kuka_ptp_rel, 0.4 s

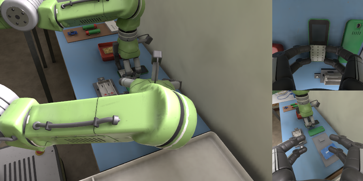R joints 33 -11 97 27 112 -139 67, 533 -252 140, 35 74 -57, 91 -42 0, 59, tips 19 -38 139, 18 38 139, -18 37 139, -18 -38 139. L joints -25 20 68 16 47 -129 162, 564 -31 3, 0 -1 -100, 0 -100 1, 33, tips 18 25 130, 18 -24 130, -18 -24 130, -18 25 131. Torso joints 564. Base. Camera 332 -585 513, 32 63 -71, 92 -40 5

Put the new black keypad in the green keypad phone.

R: GRIP(59.7)
L: PTP_REL {A1 -0.07, A2 -0.09, A3 -0.13, A4 0.08, A5 -0.14, A6 0.23, A7 -0.08}
L: GRIP(31.0)
L: SET_ring({ring_x 0.0, ring_y 1.8, ring_z 1.1})
